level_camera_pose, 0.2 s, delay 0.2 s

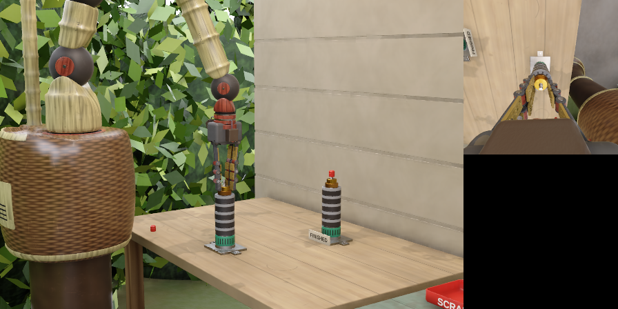R -26 383 1939, -2 100 1, -83 -1 -56, 28. Base. Camera 581, 0 15 99, 100 1 0
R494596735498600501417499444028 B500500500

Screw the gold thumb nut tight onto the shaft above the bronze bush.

R494596735499600500413499450021
